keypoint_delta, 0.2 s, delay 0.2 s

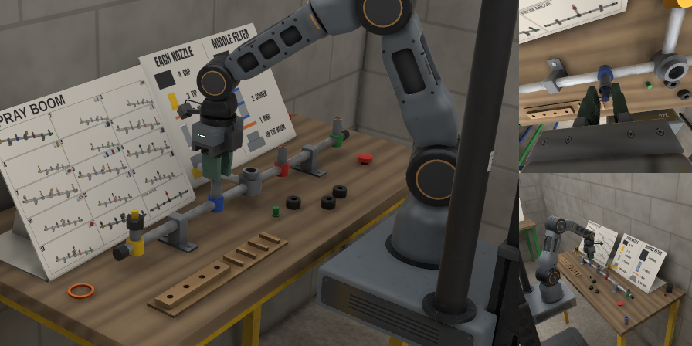R -46 683 1537, 1 100 0, 59 -1 81, 22. Base. Camera 798, 2 41 91, 100 -5 0

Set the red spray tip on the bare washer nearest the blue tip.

R500457500
